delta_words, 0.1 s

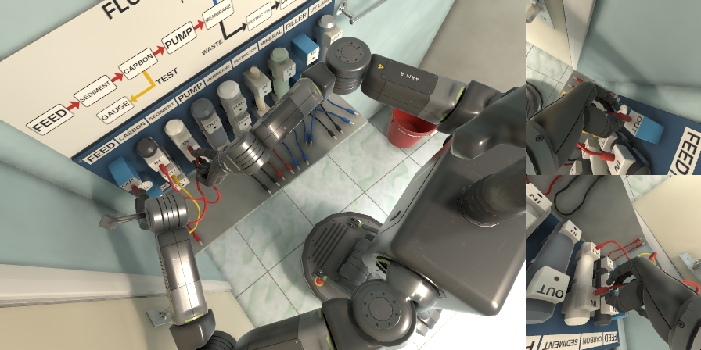R -253 668 322, -87 19 46, 0 92 -38, 14, tips 15 32 124, 24 61 125, 6 60 126, -10 41 63, -22 39 57. L -394 671 217, -54 39 75, 26 -77 58, 15, tips 16 -30 124, 24 -60 126, 6 -60 125, -10 -40 66, -21 -39 60. Base. Camera 972, -10 92 37, 99 11 0

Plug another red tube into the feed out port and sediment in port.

R right 1 down 1 near 1 tipnear 3 cw 5 tipleft 1 close 7t500504501i500495500m500495500r500500503l500500502 L down 1 away 2 ccw 1 close 5t500500500i500505500m500505500r500500500l500500500 B500500500
